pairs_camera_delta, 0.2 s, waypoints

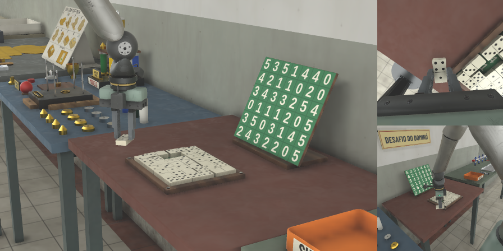R -163 22 1400, -1 96 28, 97 8 -25, 27. Base. Camera 475, 0 -96 -28

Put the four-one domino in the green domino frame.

position x=+60 y=+6 z=-19 rotation rx=+0.0 ry=+20.8 rz=+5.5 grip=-27 | base forward=+0 left=+0 turn_left=+0.0
